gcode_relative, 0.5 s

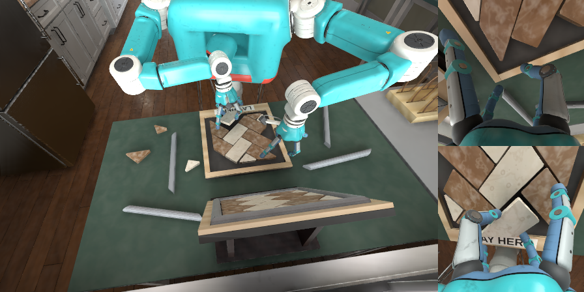R 273 47 60, 7 17 -98, -42 -89 -18, 48, tips 0 -30 123, 80 0 120, 0 31 123, -80 0 120. L 400 261 69, 0 0 -100, -77 -63 0, 46, tips 0 30 123, 93 0 112, 0 -30 123, -90 0 114. Base. Camera 832 152 629, -57 -16 -81, -21 98 -5

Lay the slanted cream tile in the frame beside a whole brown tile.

T1 G91 G1 X0.6 Y-0.1 Z-12.9 A-0.1 B-0.4 C0.5 S32.7
T2 G91 G1 X0.0 Y0.0 Z0.0 A0.0 B0.0 C0.0 S46.5
